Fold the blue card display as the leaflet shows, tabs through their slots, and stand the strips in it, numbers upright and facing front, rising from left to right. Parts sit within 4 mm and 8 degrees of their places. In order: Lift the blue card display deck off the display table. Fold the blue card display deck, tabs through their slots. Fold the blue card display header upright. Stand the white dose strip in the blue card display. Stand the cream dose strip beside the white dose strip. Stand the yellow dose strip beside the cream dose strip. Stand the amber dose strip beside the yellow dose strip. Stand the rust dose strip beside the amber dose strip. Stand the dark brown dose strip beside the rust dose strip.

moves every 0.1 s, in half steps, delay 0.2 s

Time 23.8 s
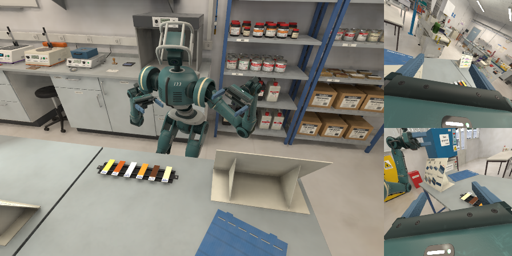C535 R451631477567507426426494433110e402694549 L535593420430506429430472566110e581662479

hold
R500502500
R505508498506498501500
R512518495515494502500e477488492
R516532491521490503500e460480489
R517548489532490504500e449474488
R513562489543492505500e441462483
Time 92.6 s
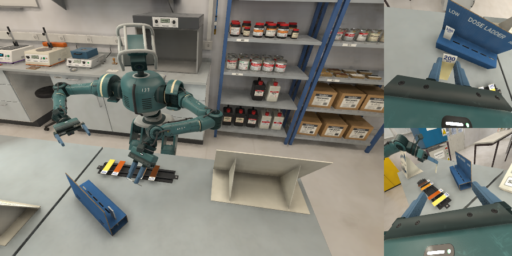C535 R363651433570522432430500428110e293633538 L442660378459567438413492548029e530628449

L464488471467508514500
L464488471467510514500
L463488468467510514500
L454492454474508511500
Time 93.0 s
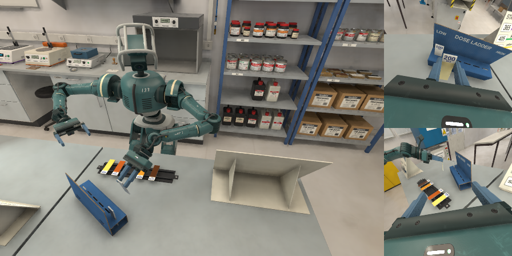C535 R363651433570522432430500428110e293633538 L434657372449545427417496556029e528633448

L448498441482504508500
L455502445
L468504459497500501500
L484504480
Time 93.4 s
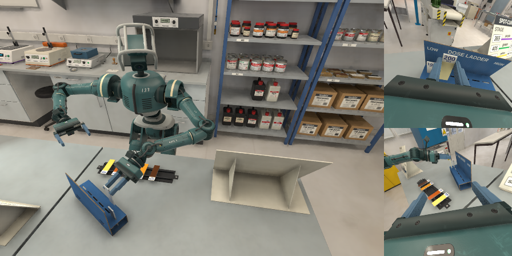C535 R363651433570522432430500428110e293633538 L424656361442529424420500560029e521640444

L495506493
L501506498
hold
hold
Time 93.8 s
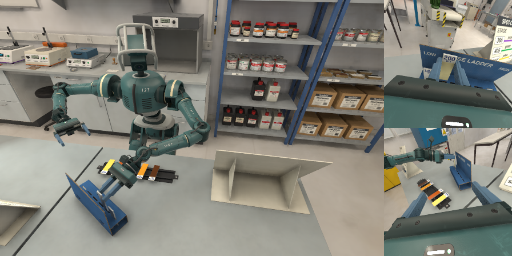C535 R363651433570522432430500428110e293633538 L421657357442528423420500560029e515641442

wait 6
L502508501
L502516501
L502512501
hold
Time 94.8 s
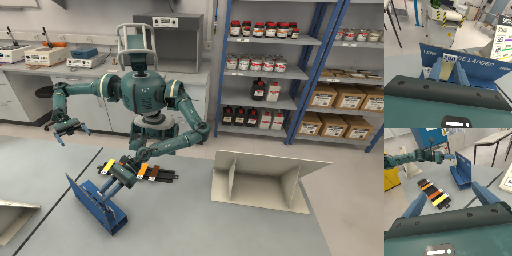C535 R363651433570522432430500428110e293633538 L421658357443528423420500560029e515641442

L499500502
hold
L500502500
L500508500
L500516500
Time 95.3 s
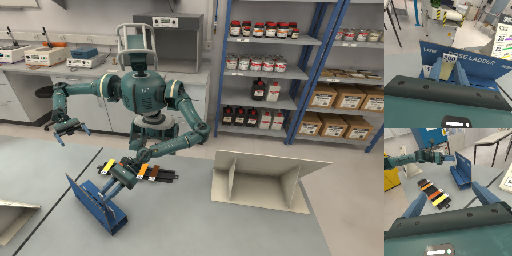C535 R363651433570522432430500428110e293633538 L421660357443528423420500560029e515643442

L500512500
hold
hold
L500522500
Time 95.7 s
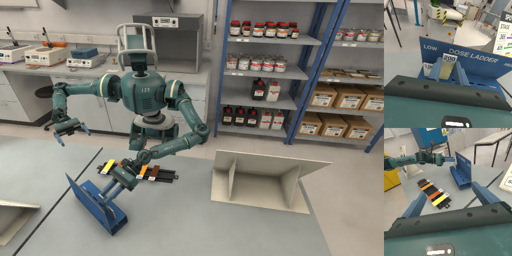C535 R363651433570522432430500428110e293633538 L421662357443528423420500560029e515644442

L500542500
L500546500
L500534500
L500522500
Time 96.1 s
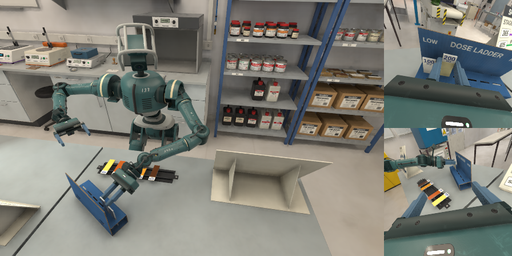C535 R363651433570522432430500428110e293633538 L421666357442529423420500560029e514647443

L500512500500500500510
L500506500500500500504
hold
hold
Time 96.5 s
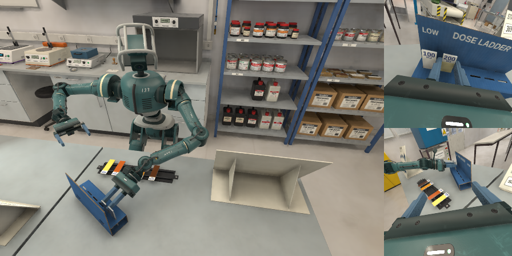C535 R363651433570522432430500428110e293633538 L421672357442528423420500560034e513650444

hold
hold
hold
L512494516
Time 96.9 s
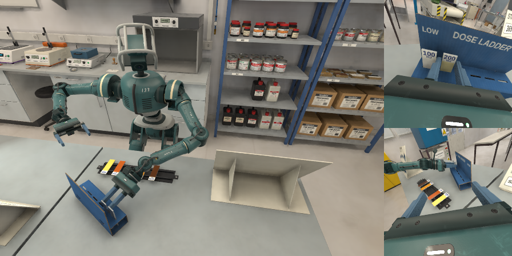C535 R363651433570522432430500428110e293633538 L421672357442528423420500560033e513651444

L526486532503498499509
L534476546512496495500
L530472553521494491500
L509484550529492489500
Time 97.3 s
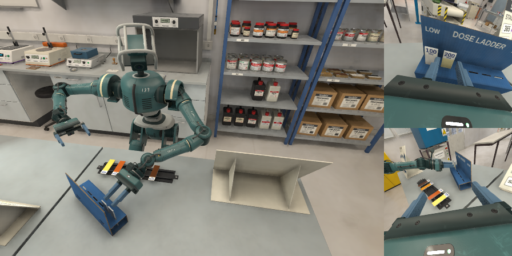C535 R363651433570522432430500428110e293633538 L425670362444530423419500559042e517650445

L487500545533492486500
L473506540534492484500
L471506541536492485500
L471508541536492485500
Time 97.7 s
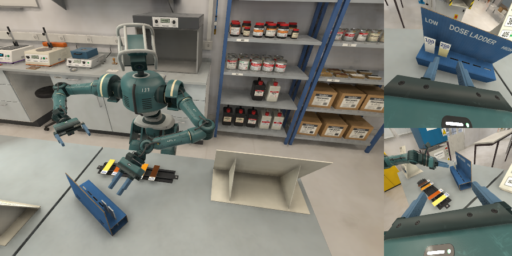C535 R363651433570522432430500428110e293633538 L425667372451550429416495554042e521640444

L472508539533490486500
L472506542533490486500
L472506542533492486500
L472504542534492484500
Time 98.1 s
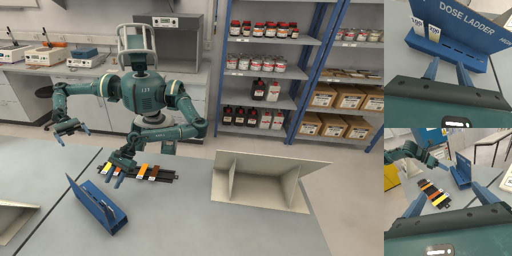C535 R363651433570522432430500428110e293633538 L419669381462571441412491546042e512634439

L472504542534490484500
L471504544533490486500
L471504544533490486500
L471504544533490486500
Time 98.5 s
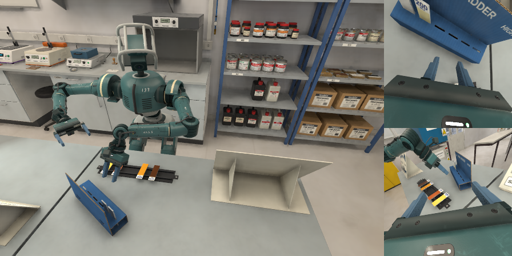C535 R363651433570522432430500428110e293633538 L413670390474587459408490537042e500630435

L471502544533490486500
L471500544535492487500
L471500544535492487500
L471502544533490486500
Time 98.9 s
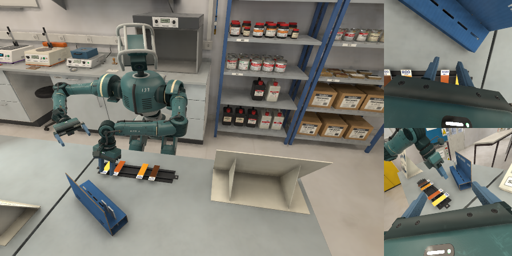C535 R363651433570522432430500428110e293633538 L406671400485597481404491528042e487627433

L471502544533490486500
L471500544533492486500
L471500544533492486500
L472510542530492487500
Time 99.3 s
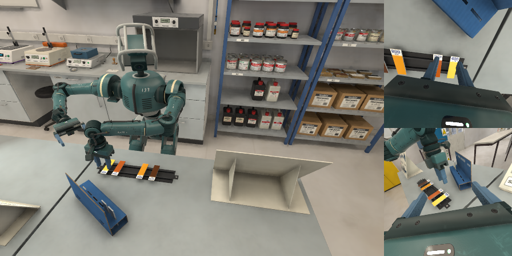C535 R363651433570522432430500428110e293633538 L400671410496600506402495520042e474627433

L476524535525492488500
L487536520515496494500
L496540507505498498500
L500530500
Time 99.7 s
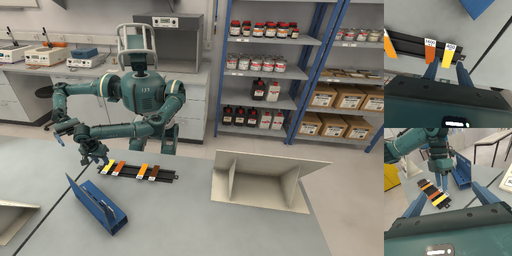C535 R363651433570522432430500428110e293633538 L395674418504596526401500514042e461629435

L500514500
hold
hold
hold
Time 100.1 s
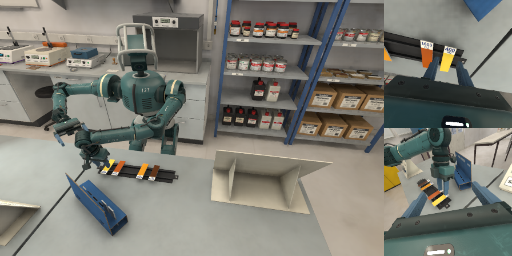C535 R363651433570522432430500428110e293633538 L395679418504596527401500513042e460632436

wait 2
L500510500
L500520500
L499524502
L501522503500502500500
L501524503
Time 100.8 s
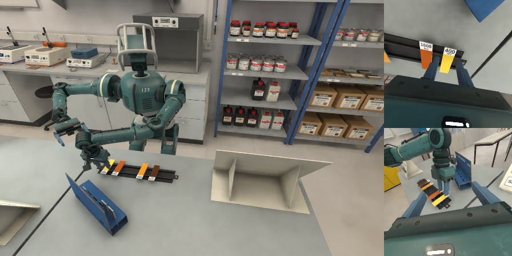C535 R363651433570522432430500428110e293633538 L395681418503596527401500513042e460633436

L500526500e499508502
L499518497e499502502
L500510500
hold
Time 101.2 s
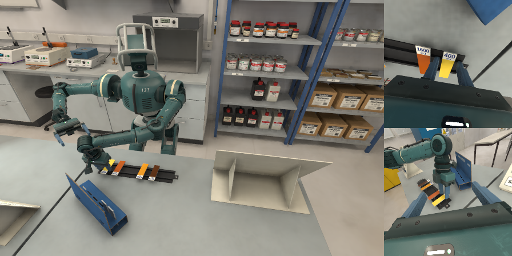C535 R363651433570522432430500428110e293632538 L395686418504596527401500514042e460636436

hold
hold
L500500500500500500479
hold
hold
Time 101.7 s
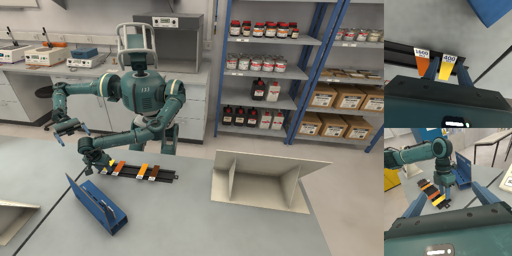C535 R363651433570522432430500428110e293632538 L395688418504596527401500514042e460636436

hold
hold
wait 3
L499478497496500503500
L500454496488502505500
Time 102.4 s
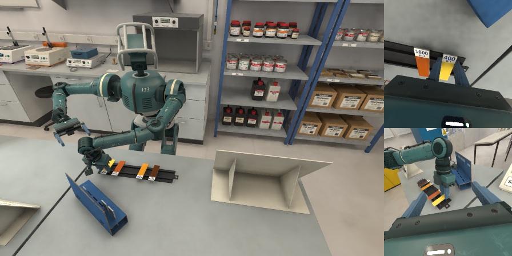C535 R363651433570522432430500428110e293632538 L395688418504596527401500514029e460636436

L504438489479506509500
L508436482474508511500
L514452471470508513500
L518470464470508513500
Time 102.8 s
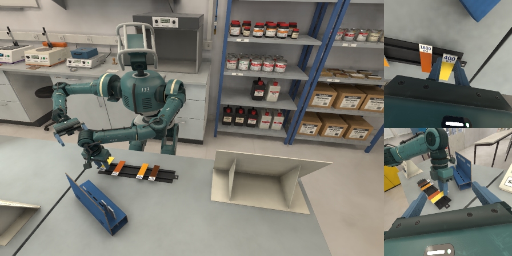C535 R363651433570522432430500428110e293632538 L395680417501598518401497516029e464632435

L522478460467510514500e557484492
L521480461467510514500e556480494
L521478461467508514500e554488498
L521478461468508512500e552494501
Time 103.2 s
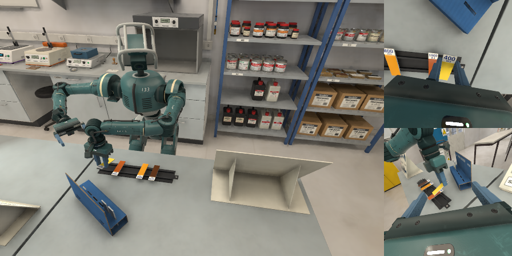C535 R363651433570522432430500428110e293632538 L399671410491600495403493524029e475627433

L521478461468510512500
L521478461467510514500
L520480463467508514500
L520482463467508514500
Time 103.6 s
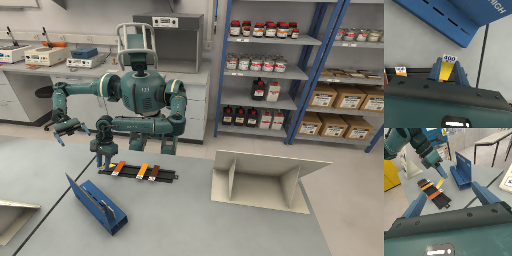C535 R363651433570522432430500428110e293632538 L403667402481594472406491533029e486625433

L520484463467510514500
L520484463469510515500
L520486463469508515500
L520488463467508514500
